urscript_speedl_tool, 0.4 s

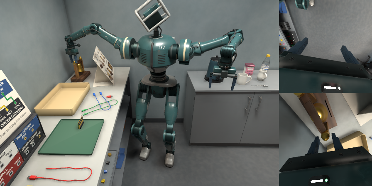R -634 553 1641, -2 100 0, 92 2 -40, 41. L 453 513 956, 0 100 0, 95 0 -32, 110. Base. Camera 750, -2 49 87, 100 4 0

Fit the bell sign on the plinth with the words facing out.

speedl(in_tool([0.000, 0.000, -0.059, 0.00, 0.00, 0.00]), a=5) # right
rq_move(161) # right
speedl(in_tool([0.000, 0.000, 0.000, 0.00, 0.00, 0.00]), a=5) # left
rq_move(0) # left
set_base([0.000, 0.000, 0.000])
